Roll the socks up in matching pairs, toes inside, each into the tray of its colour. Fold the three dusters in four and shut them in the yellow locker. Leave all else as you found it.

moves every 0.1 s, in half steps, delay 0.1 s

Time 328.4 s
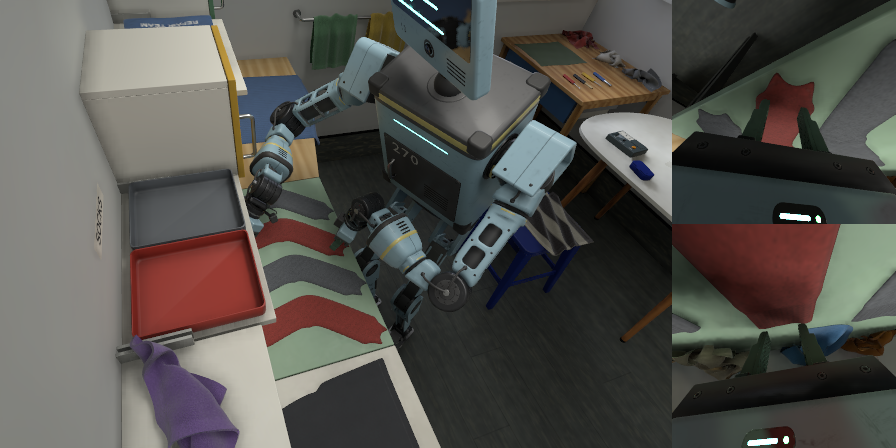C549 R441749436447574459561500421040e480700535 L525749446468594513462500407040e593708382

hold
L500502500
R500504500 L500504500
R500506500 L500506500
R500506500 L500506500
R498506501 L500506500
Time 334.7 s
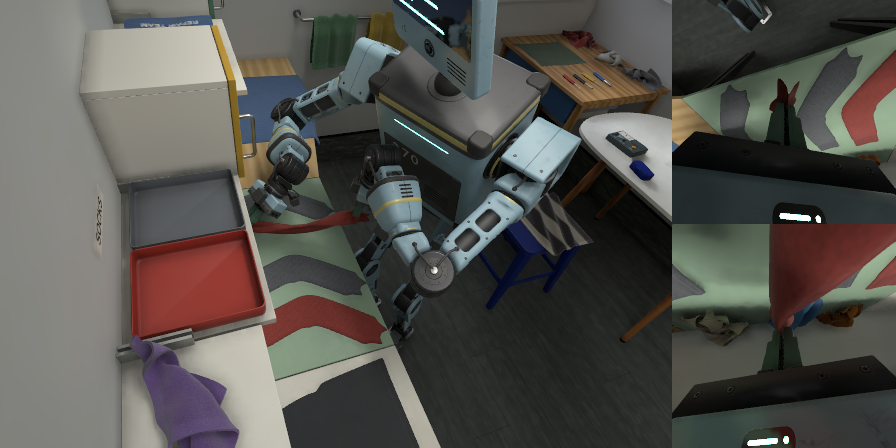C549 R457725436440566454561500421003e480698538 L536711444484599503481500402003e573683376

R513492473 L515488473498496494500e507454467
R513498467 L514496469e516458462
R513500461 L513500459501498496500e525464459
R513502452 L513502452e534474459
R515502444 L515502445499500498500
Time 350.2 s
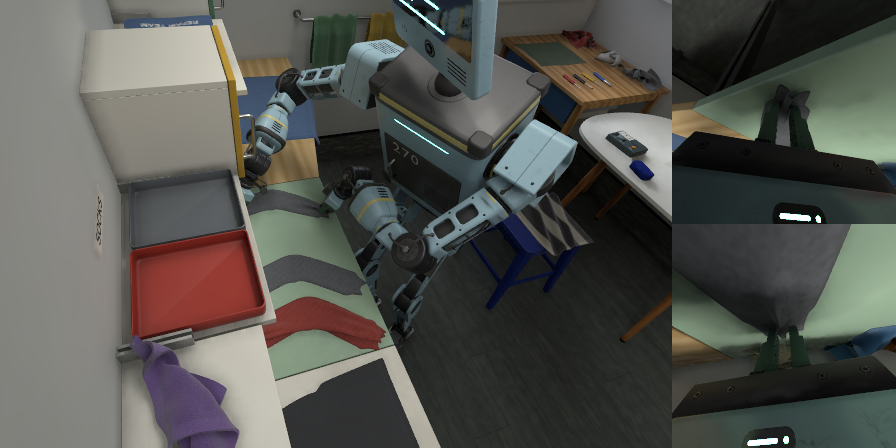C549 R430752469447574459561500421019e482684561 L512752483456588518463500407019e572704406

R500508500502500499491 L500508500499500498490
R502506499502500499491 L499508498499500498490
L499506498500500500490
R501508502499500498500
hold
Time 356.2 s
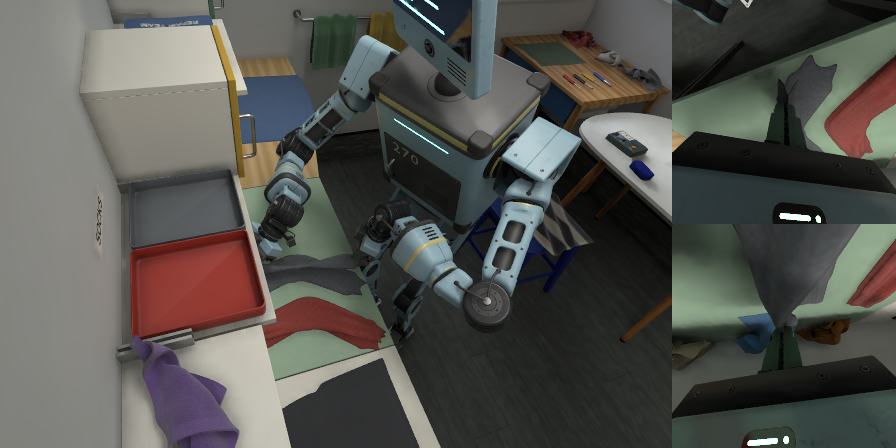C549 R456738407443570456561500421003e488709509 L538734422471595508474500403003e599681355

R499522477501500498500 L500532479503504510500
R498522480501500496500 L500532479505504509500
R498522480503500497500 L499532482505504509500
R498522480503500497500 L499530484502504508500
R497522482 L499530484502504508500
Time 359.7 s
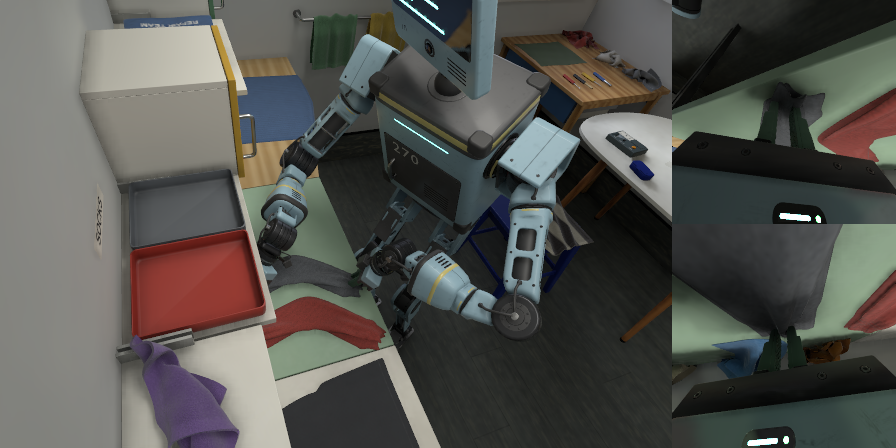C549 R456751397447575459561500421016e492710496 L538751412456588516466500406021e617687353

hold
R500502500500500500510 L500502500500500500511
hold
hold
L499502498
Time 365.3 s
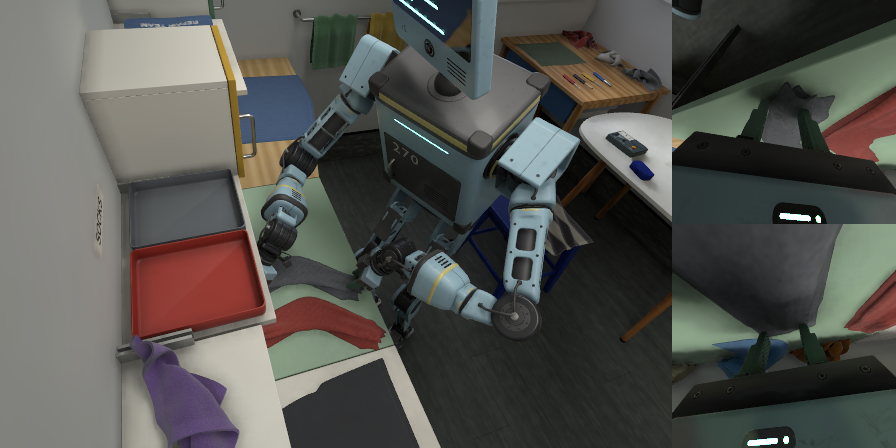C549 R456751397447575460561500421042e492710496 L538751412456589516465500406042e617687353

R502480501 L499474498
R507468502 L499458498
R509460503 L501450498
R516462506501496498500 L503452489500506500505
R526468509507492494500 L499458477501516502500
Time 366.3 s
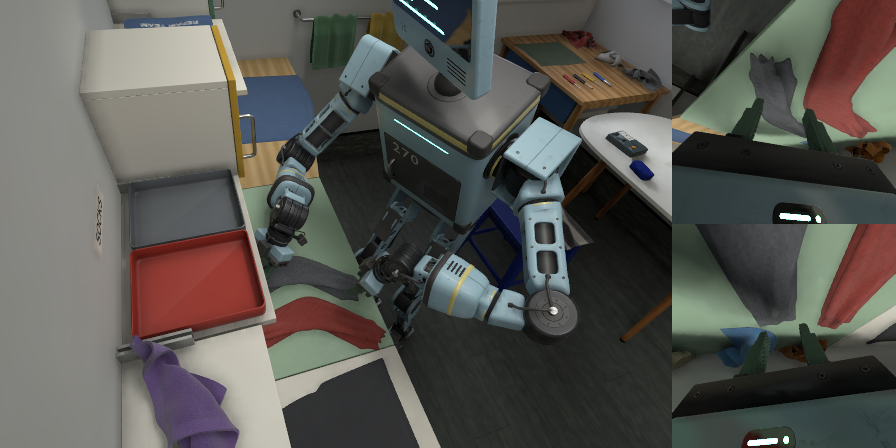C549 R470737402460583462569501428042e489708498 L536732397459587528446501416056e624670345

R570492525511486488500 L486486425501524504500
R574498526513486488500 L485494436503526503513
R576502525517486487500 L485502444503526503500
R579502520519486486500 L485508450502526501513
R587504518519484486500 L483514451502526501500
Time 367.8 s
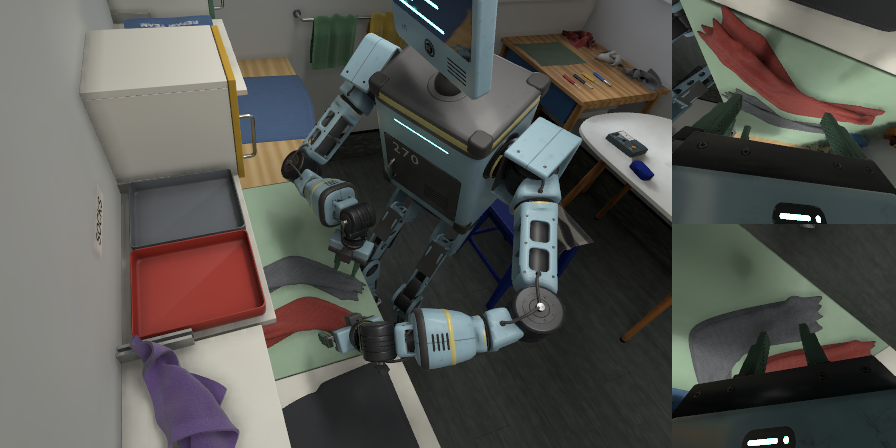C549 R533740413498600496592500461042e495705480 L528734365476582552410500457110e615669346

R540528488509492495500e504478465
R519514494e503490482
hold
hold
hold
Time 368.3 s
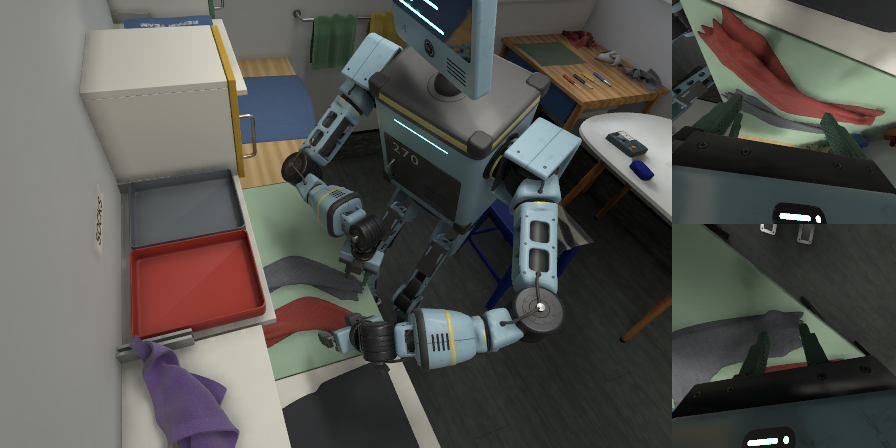C549 R540745411500600501594500465042e495701473 L528734365476582552410500457110e615670346

R492508500 L497502505507506502500
R485516500500502500503 L497504511516512506500
R482522501498504501500 L498506513519514507500
R484520501 L499502511519514507500
R485520500500502500500 L500504513519516507500
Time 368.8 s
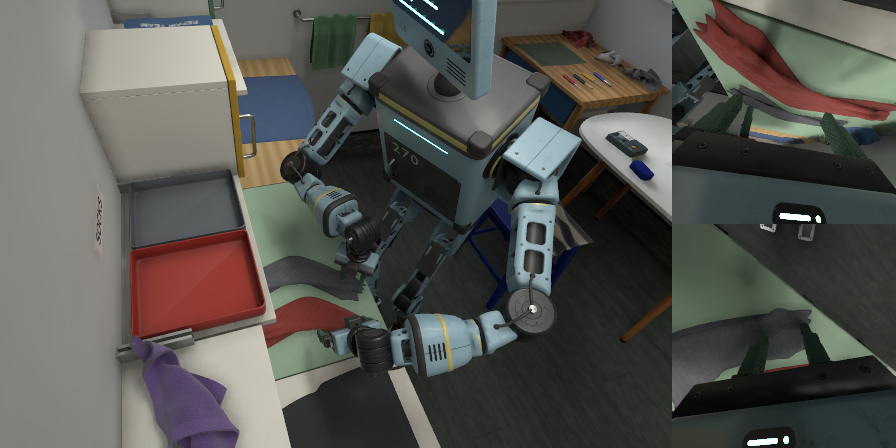C549 R537748411500600500593500463045e494702475 L528735368477575562406500465110e613673348

R485518500500504500500 L499502511519514507500
R490510501 L500502508512508505500
hold
hold
hold
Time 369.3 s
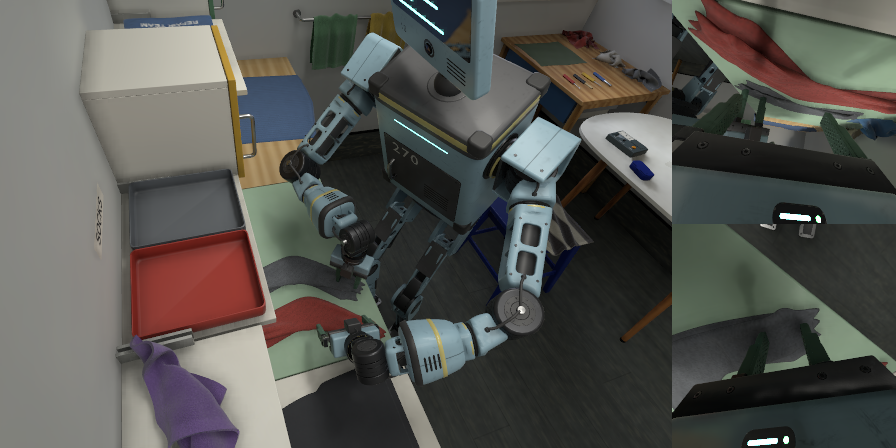C549 R535751411500600500592500462045e494702477 L528735370480567572404500473110e610677350

R500502500
R500504500
R500506500
R500506500
R500506500
R500506500
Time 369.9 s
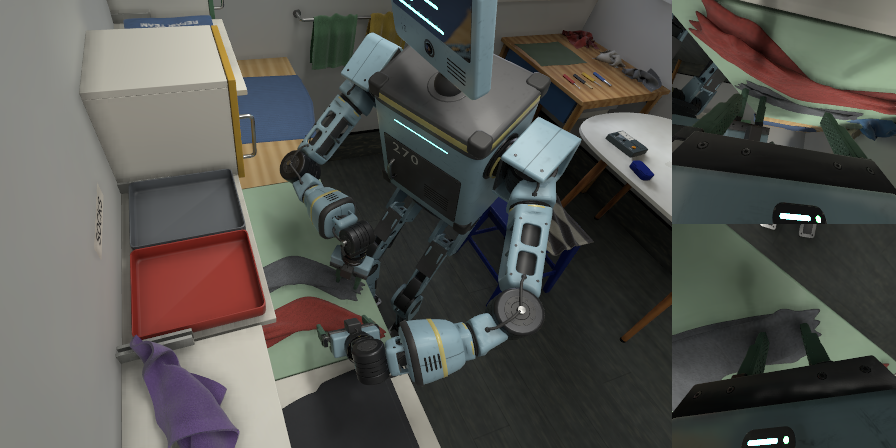C549 R535752411500600500592500462045e494703477 L528736370480567571404500473110e610677350

hold
R500506500
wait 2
R500506500500500500490
R500506500500500500490
hold
R501504502500500500503
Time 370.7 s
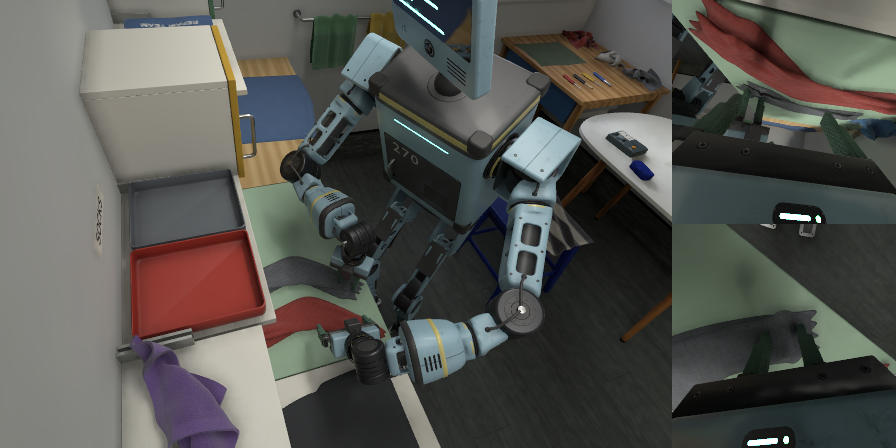C549 R535752411500600500592500462035e494703477 L528736370480567571404500473110e610677350

R501504502500500500492
R501506502499500498490
hold
hold
R500506500502500499490
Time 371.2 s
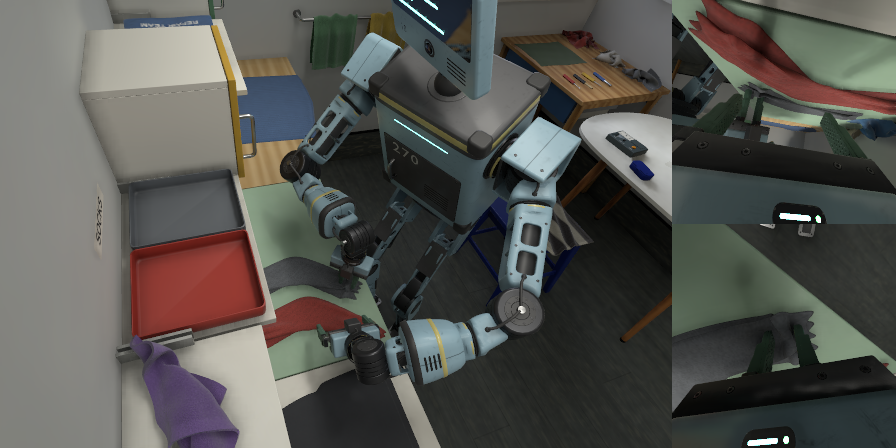C549 R535752411500600499592499462028e494703478 L528736370480567571404500473110e610677350

R500506500502500499490
R501506502500500500497
R501506502500500500503
R501506502500500500490
R501506502500500500490
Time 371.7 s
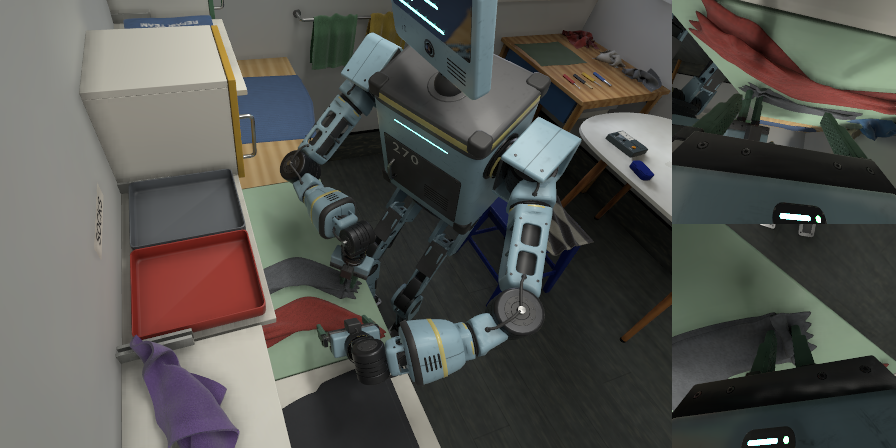C549 R535752411500600499592500462022e494703477 L528736370480567571404500473110e610677350

hold
hold
R500506500502500499494
R500506500502500499494
hold
hold
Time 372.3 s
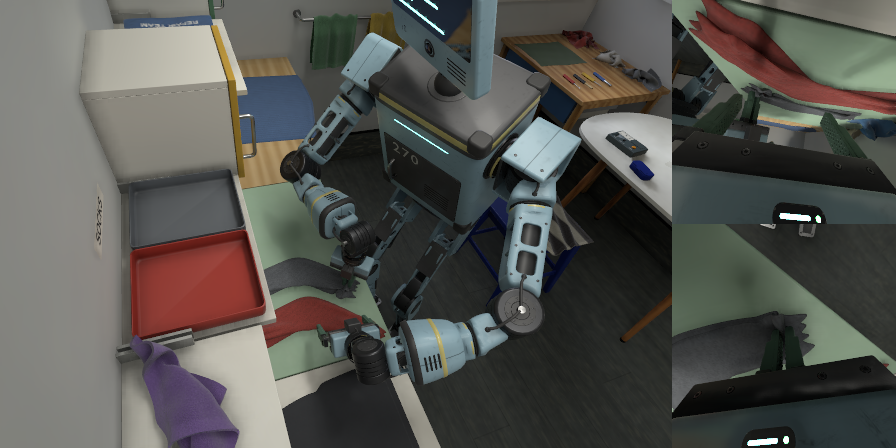C549 R535752411500600500592500462006e494703477 L528736370480567571404500473110e610677350

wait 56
R500490500498500492500
R499478502494500485500
R497474503493500483490
R495476506493500483500 L498500501
R493478504493500483500
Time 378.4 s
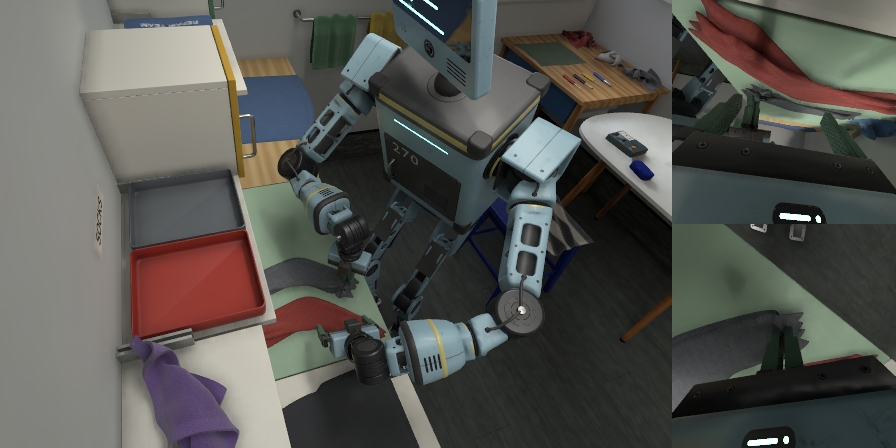C549 R534748411508600496592491462004e492703481 L528736370480567571404500473110e610677350

R491482505492500481500
R489484505491500476500
R485486506489498470500
R480486510486498469500
R476486511486500467500
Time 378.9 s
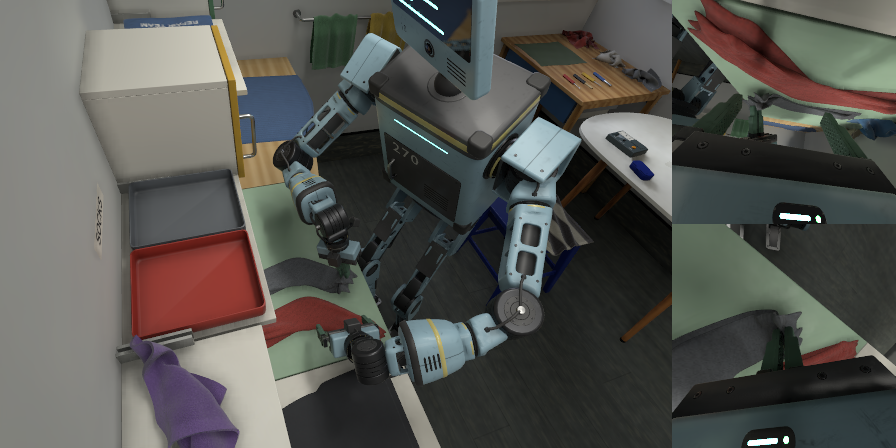C549 R532743413529595489588469464004e487704490 L528736370480567571404500473110e610677350

R476490509486500467500
R476492509486500469500
R478494509488502472500
R478498509488502474500
R479504508489500476500
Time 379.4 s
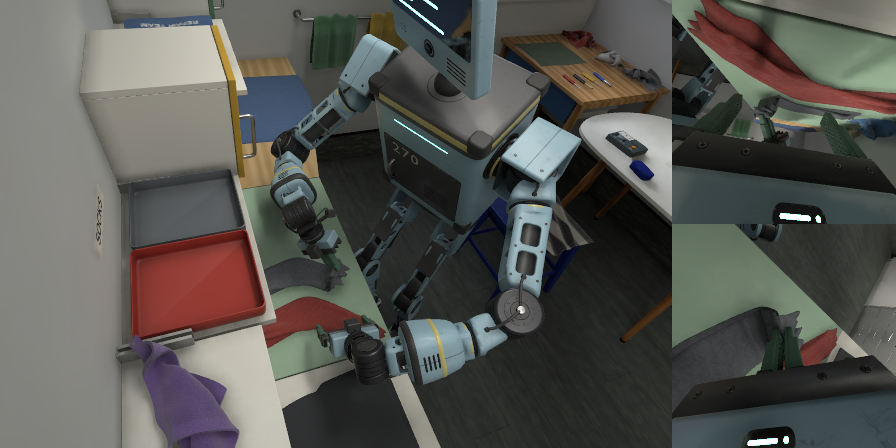C549 R525741415555580477574440469004e484706505 L528736370480567571404500473110e610677350

R481508508491500476500
R481510508491500476500
R483514507489500476500
R483516507489500476500
R485518506491500478500
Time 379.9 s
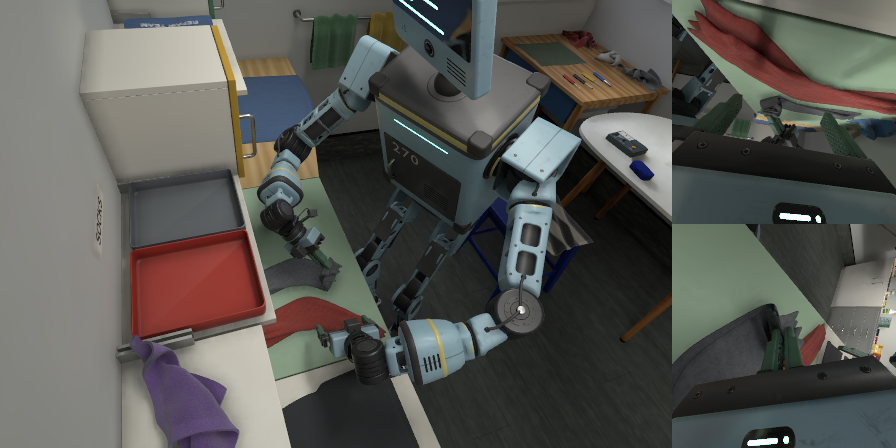C549 R520743417572563470558422476004e486708512 L528736370480567571404500473110e610677350

R490512503494500485500
hold
hold
hold
hold
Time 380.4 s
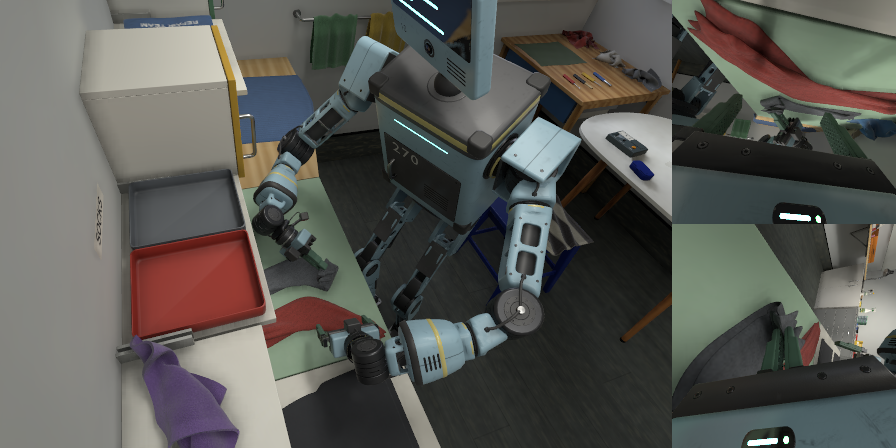C549 R518745418578553467549415480004e488710513 L528736370480567571404500473110e610677350

R492504502502498501500
R487506506502498501510
R490504503502500499504
R496502501500500500500
hold
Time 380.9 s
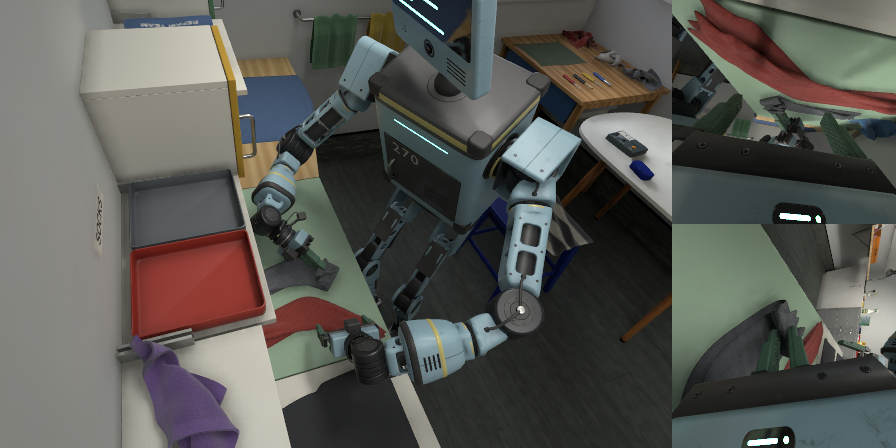C549 R516746419578553468549415479013e488710512 L528736370480567571404500473110e610677350

R500498500500500500508
hold
hold
hold
R502500499500500500507
hold
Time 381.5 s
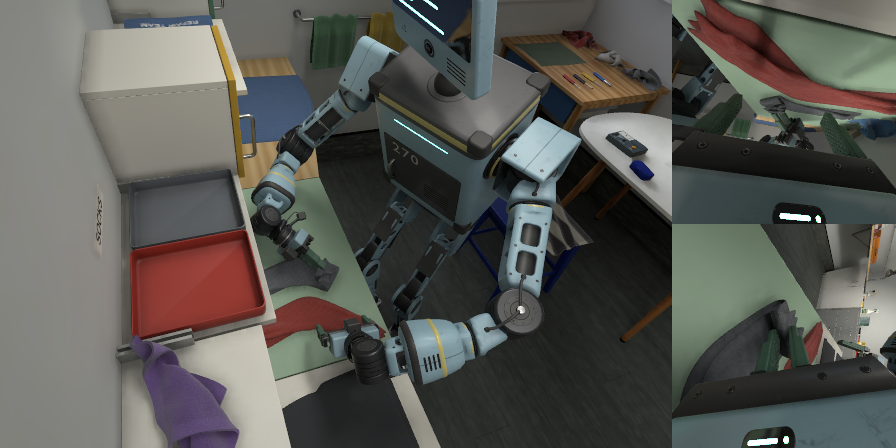C549 R516746419578553468549415479015e488710512 L528736370480567571404500473110e610677350

R498498501501500502503
R489494505502500508500
R479492508506500513503
R476488511507500517500
R478486511508500519506
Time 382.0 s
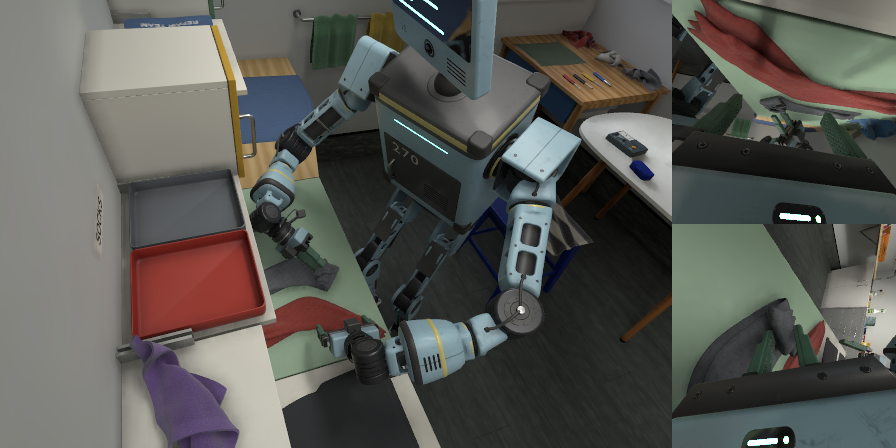C549 R513745420575558470554419478028e486708513 L528736370480567571404500473110e610677350

R487484506509500522500
R498486501512500528505
R508484498513500530500
R513482496514500531506
R515482494514500531500e483478465
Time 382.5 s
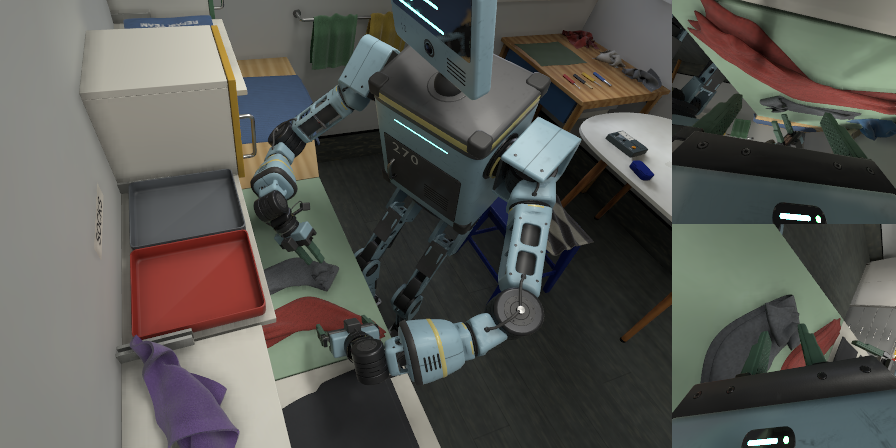C549 R511741421559577476571436471039e481703512 L528736370480567571404500473110e610677350

R517484493514500531505
R517490493513500530500
R515492494513500530504
R513496494513500530500
R513498494513500530503
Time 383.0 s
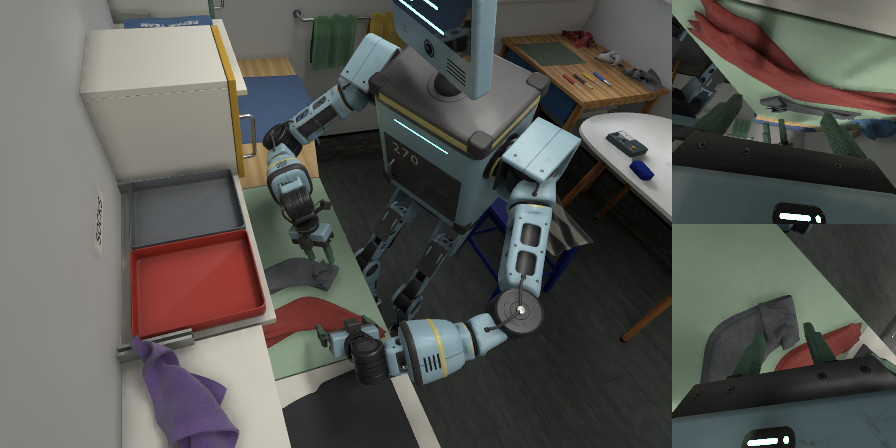C549 R515737419536592485585461465054e478698501 L528736370480567571404500473110e610677350

R515500494512500528500
R515500494512500528503
R513500494512500528500
R513500494510500526500e506478450
R508500498506500515500
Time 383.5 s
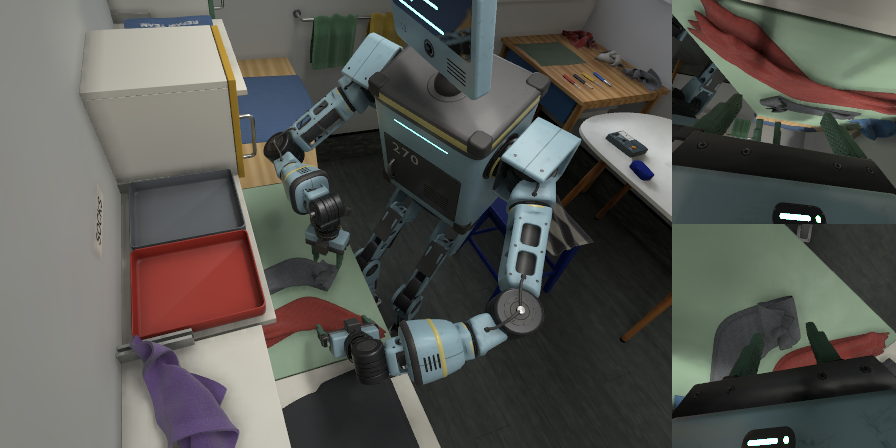C549 R519737418509600497592490462060e481696487 L528736370480567571404500473110e610677350

hold
hold
R500500500500498500500 L500500500
hold
R501502498501500502497
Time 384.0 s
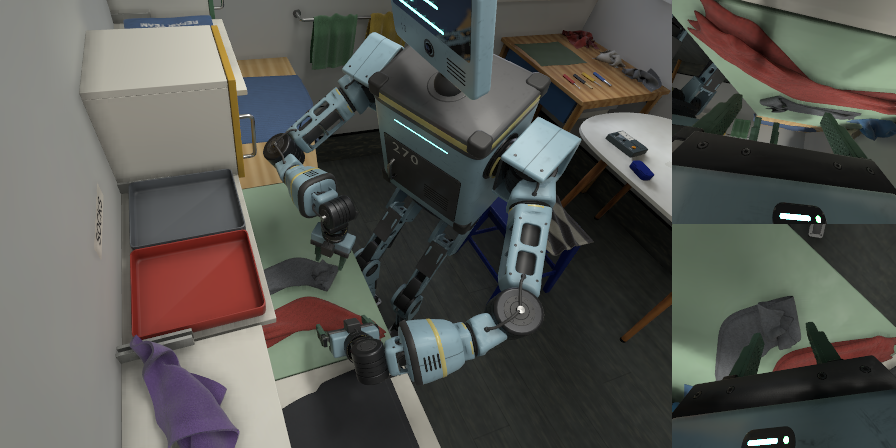C549 R520737417500600501592501462060e481694483 L528736370480567571404500473110e610677350

R505508494504500507500e501486481
R506512492507500517497e501474462
R506514492508500521500e503468455
R504514493508500521497e507468454
R502514493508500521500e510468455
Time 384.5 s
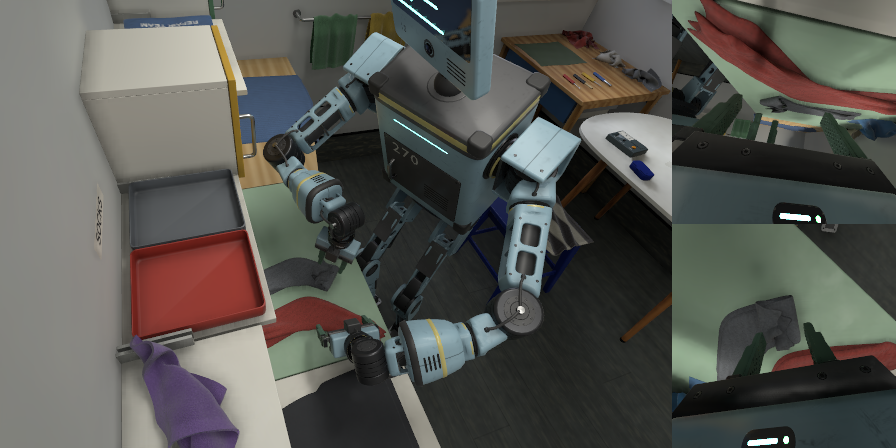C549 R521739416491599504592510462054e482689476 L528736370480567571404500473110e610677350

R501516496508500521496e512470457
R499516498508500521500e513470459
R498514499508500519500e514474464
R496518501505500511500e511488480
R496522501
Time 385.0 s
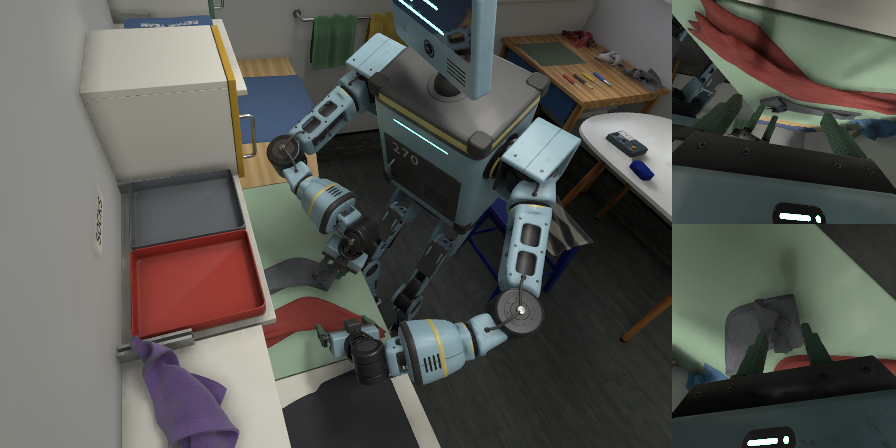C549 R521743415470595512587533464047e485681465 L528736369480567571404500473110e610677350

R497524503
R497524503
R496520501
R496514501500500500492
R498508501
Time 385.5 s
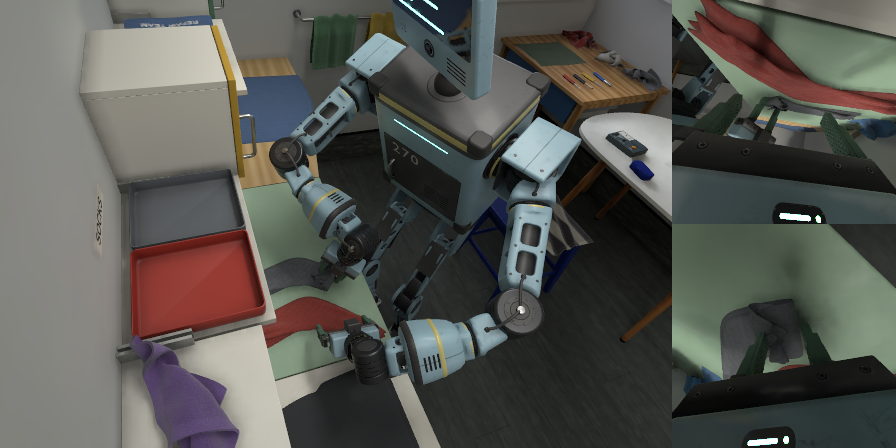C549 R520749415468594513587534464047e486683465 L528736370480567571404500473110e610677350

R500506500500500500490
R504504499
R504502499500500500492
R504502499
R504502499500500500491
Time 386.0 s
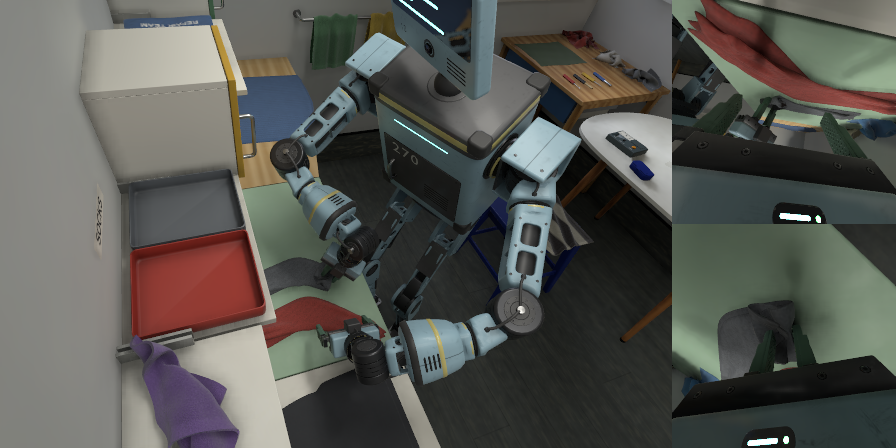C549 R520751415468594513587534464023e487683465 L528736370480567571404500473110e610677350

R504502499
hold
R502502499
R502502499499500498496
hold
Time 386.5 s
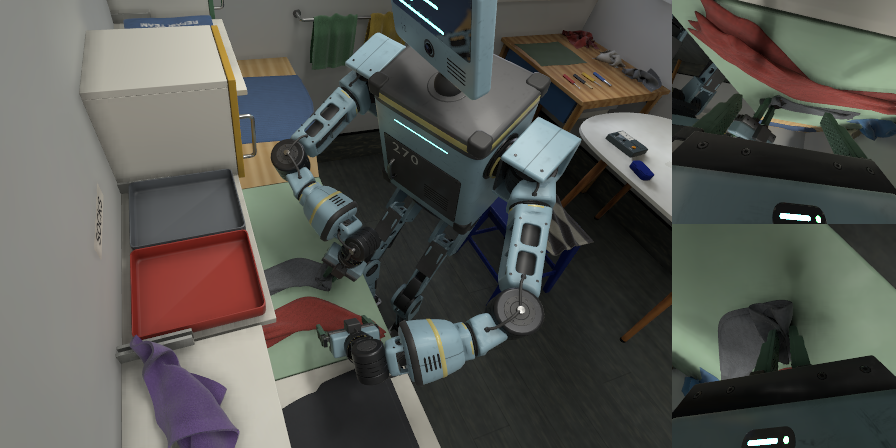C549 R521751415468594513587535464013e487684465 L528736370480567571404500473110e610677350

hold
R502502499500498500496
hold
hold
R502504499500500500496
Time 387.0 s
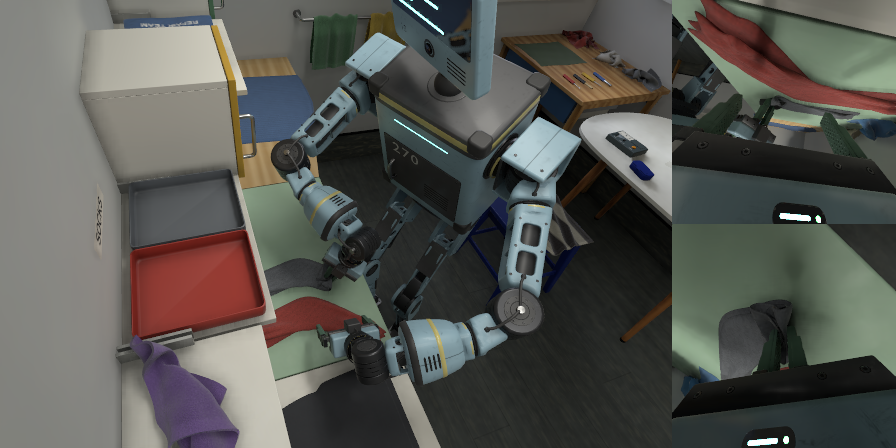C549 R521750414468594513587535465011e487684465 L528736370480567571404500473110e610677350

hold
hold
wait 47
R502504501501500498491
hold
hold
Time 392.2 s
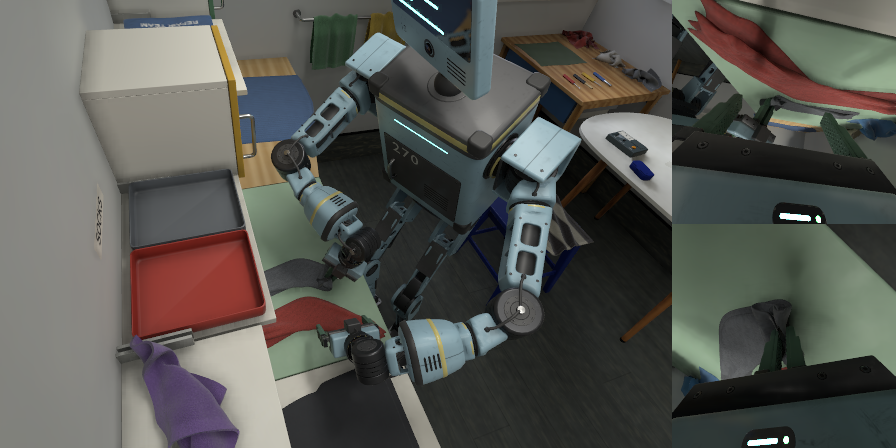C549 R521750414468594513587535465008e488684464 L528736370480567571404500473110e610677350

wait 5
R501492502495500489500
R499482502489500478500
R494478502488500474500
R495480504490500474500
R495482504490500474500
